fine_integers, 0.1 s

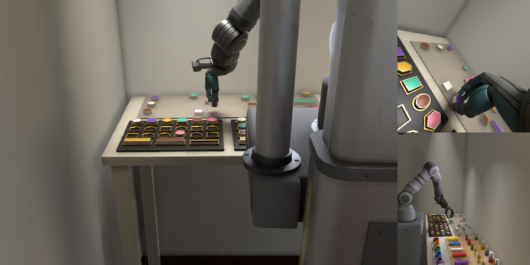R 396 266 56, 1 0 -100, 96 27 1, 19, tips 13 25 105, 18 56 105, 3 55 106. Base. Camera -618 224 430, 91 7 -42, 7 -100 -2
39561,26580,5550,18911,25055,116,1872,1333,2450,10453,1799,5630,10500,299,5534,10561,0,0,0

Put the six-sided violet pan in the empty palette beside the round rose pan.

32998,28529,5485,16514,26744,80,327,1343,3205,10253,1780,5235,10401,320,5153,10448,-6,13,1
